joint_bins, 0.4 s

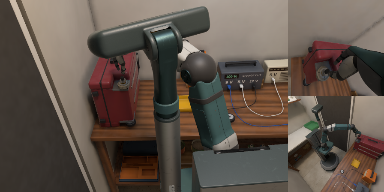R joints -33 14 82 46 0, 548 338 1057, 1 1 -100, 84 54 1, 15, tips 15 26 124, 15 68 126, 6 44 75. Torso joints 462. Base. Camera -428 194 1643, 79 4 -61, -2 -99 -10

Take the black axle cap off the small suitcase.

128 131 126 130 127 40 128 128 128 128 128 128 128 128 128 128 128 128 128
